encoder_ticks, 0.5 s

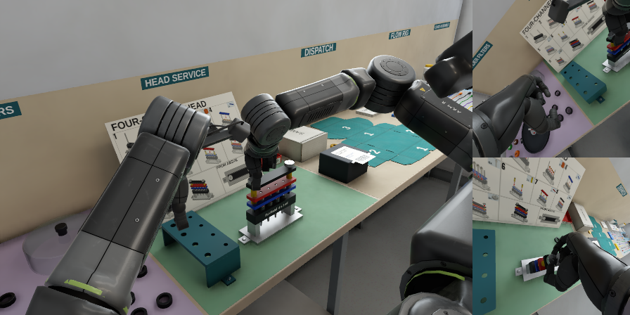R joints 123 3 -99 87 83 -103 118, 505 22 995, 0 0 -100, 78 -63 0, 9, tips 16 30 105, 18 64 107, 7 45 63, -10 43 56, -22 42 50. L joints 121 69 -80 120 88 -85 43, 442 269 1053, 0 0 -100, -99 17 0, 16, tips 17 -25 106, 17 -69 107, 6 -43 74, -10 -41 66, -22 -39 60. Torso joints 199. Base. Camera 3 489 1390, 70 -58 -43, -65 -76 -4
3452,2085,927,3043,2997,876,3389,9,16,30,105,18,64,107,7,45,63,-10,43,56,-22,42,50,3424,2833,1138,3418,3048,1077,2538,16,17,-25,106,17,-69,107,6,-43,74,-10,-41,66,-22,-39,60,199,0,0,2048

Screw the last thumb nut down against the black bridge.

3451,2110,934,3075,2976,905,3338,14,15,26,105,18,67,106,7,45,63,-10,42,56,-21,41,51,3424,2832,1139,3419,3048,1076,2539,16,17,-25,106,17,-69,107,6,-43,74,-10,-41,66,-22,-39,60,199,0,0,2048
